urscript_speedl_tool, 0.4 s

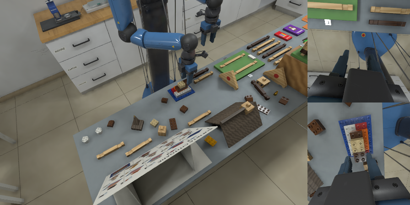R 108 659 633, 0 100 0, -47 0 88, 39. L 253 599 864, 0 100 0, -92 0 -39, 50. Base. Camera 750, -9 80 59, 99 11 0

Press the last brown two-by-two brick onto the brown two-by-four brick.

speedl(in_tool([0.129, -0.159, -0.035, 0.00, -0.01, -0.47]), a=5) # right
rq_move(137) # right
speedl(in_tool([0.000, 0.000, 0.000, 0.00, 0.00, 0.00]), a=5) # left
rq_move(120) # left
set_base([0.000, 0.000, 0.000])
